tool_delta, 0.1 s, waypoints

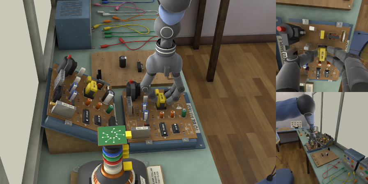R 97 754 892, 0 100 0, 99 0 12, 24, tips 0 -23 176, 15 24 177, -15 24 178. Base. Camera 1591, 2 64 77, 100 -3 0

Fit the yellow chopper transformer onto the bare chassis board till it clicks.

R500500511500500499485t500526488i500478492m500478492 B500500500
